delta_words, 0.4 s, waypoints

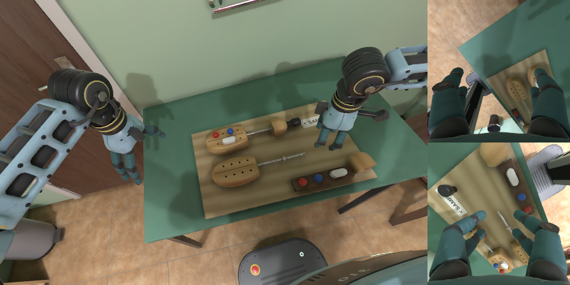R 239 515 309, 0 100 1, -33 1 -94, 44, tips 19 -28 132, 19 32 132, -19 32 132, -19 -32 132. L -243 418 237, 0 100 1, 32 -1 95, 112, tips 19 66 131, 19 -66 131, -19 -66 131, -19 66 131. Base. Camera 677, -13 85 52, 99 15 0

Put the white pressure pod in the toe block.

R right 57 down 79 near 61 tipnear 1 ccw 28 close 17t500506499i500489498m500489498r500511498 L left 12 down 26 near 38 ccw 28 B500500500
